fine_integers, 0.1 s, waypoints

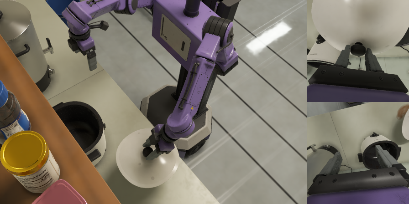R 565 -22 378, 0 0 -100, 0 100 0, 94. L 551 358 196, 45 -21 -87, 41 91 -1, 43. Camera 881 718 1322, -36 -39 -85, -79 61 5
56534,-2218,37758,4,-31410,13,9400,55069,35840,19565,5519,25771,-1536,4324

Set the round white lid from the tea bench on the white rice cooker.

56456,-2315,37832,4,-31423,1,9400,56763,33432,27857,5408,25854,-1481,3322
